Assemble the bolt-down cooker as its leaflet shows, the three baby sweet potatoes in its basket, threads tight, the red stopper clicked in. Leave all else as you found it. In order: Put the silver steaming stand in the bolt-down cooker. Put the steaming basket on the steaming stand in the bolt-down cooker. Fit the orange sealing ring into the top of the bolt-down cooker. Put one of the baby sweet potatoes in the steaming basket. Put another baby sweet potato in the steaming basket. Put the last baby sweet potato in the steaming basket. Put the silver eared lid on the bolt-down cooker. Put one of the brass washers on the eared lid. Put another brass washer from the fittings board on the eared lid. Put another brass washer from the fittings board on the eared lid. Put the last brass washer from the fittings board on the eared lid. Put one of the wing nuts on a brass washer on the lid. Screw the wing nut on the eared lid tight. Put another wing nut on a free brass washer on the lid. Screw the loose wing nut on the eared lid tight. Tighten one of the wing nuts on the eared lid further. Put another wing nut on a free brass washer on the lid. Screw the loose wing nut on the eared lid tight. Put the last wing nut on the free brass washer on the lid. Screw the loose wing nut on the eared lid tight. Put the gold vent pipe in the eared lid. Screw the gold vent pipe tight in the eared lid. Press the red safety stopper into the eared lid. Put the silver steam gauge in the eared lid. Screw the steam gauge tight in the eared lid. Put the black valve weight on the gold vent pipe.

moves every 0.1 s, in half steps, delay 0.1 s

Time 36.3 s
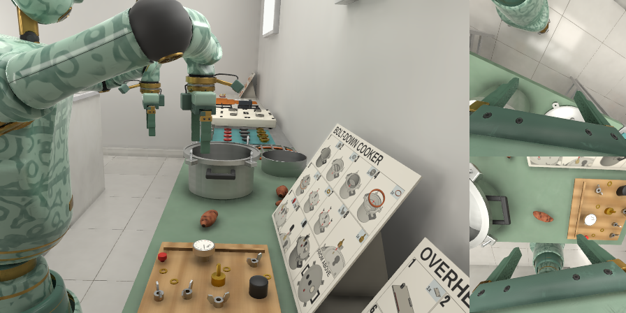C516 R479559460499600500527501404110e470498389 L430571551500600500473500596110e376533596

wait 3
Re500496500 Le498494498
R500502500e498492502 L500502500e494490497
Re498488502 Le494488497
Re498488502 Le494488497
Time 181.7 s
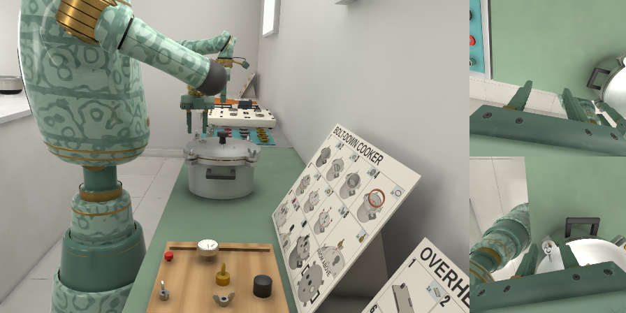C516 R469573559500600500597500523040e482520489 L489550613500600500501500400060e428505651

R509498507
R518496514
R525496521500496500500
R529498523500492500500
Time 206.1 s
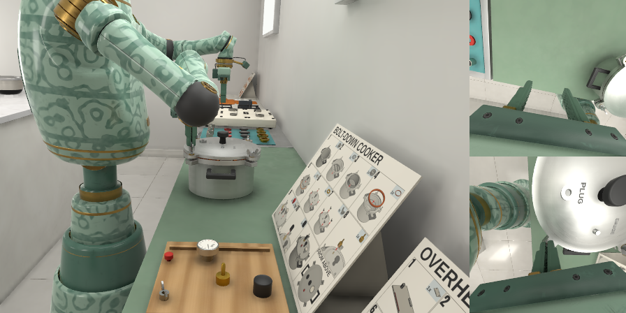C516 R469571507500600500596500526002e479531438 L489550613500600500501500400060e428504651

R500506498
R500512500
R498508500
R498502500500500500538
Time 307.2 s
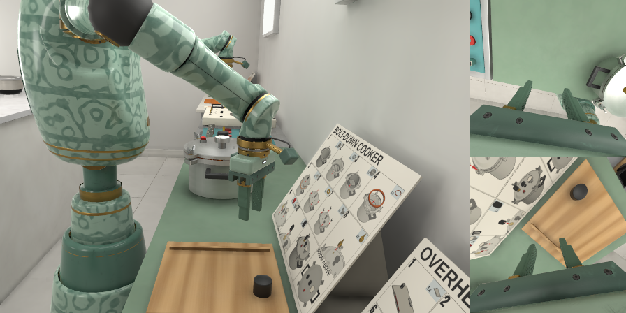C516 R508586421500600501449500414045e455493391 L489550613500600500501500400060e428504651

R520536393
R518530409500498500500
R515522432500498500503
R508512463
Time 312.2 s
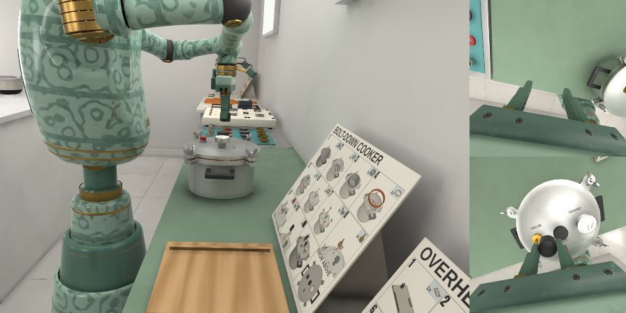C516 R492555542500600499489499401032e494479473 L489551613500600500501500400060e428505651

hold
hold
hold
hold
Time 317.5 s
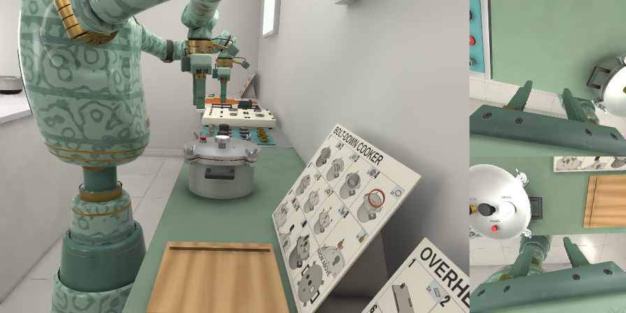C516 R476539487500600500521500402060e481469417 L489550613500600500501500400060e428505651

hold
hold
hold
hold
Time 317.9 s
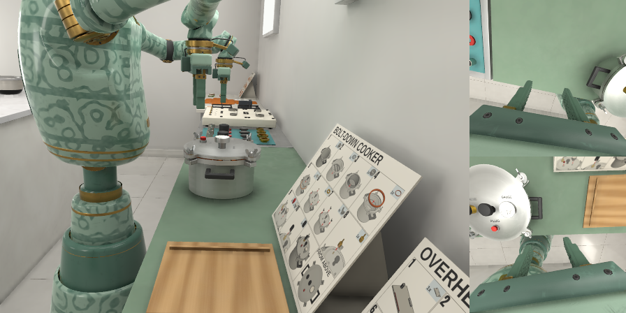C516 R476539487500600500521500402060e481469417 L489550613500600500501500400060e428505651

done
